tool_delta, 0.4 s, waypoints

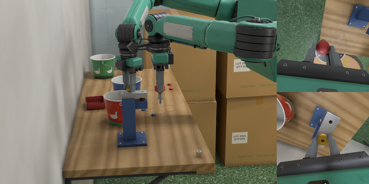R -50 510 1615, -1 100 -1, 62 0 -78, 28. L 58 443 1404, 1 100 0, -5 0 100, 34. Base. Camera 734, -1 31 95, 100 3 0

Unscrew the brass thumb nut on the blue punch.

R503498501500501399472 L500501499500500500490 B500500500
